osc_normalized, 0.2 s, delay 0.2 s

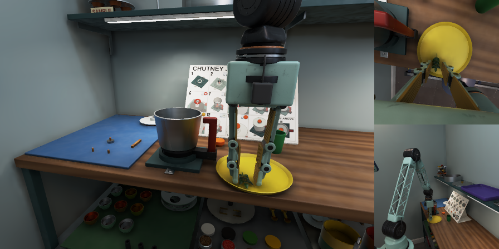R 522 -205 33, -1 0 -100, -91 -42 1, 37. Camera 416 180 266, 55 -78 -30, -81 -58 1

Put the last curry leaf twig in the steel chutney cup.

[0.000, 0.000, 0.000, 0.000, 0.000, 0.000, 0.64]
